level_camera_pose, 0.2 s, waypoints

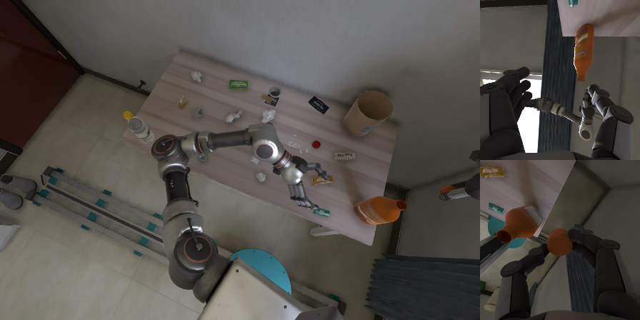R 636 699 138, 1 100 0, 98 -1 20, 31, tips 0 -25 144, 23 21 146, 0 24 146, -23 78 145. L 242 738 162, 74 48 -47, 54 0 84, 95, tips 0 57 145, 23 -55 146, 0 -56 147, -23 -55 147. Base. Camera 1005, -1 94 34, 100 1 0
R659675285501600500598499520031t500500500i500500500m500500500r500500500 L561685290574548453554500584095t500500500i500500500m500500500r500500500 B500500500

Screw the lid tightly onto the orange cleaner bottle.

R654675283500600500585500553016t500513496i500491497m500486496 L573691295570548447560500580096
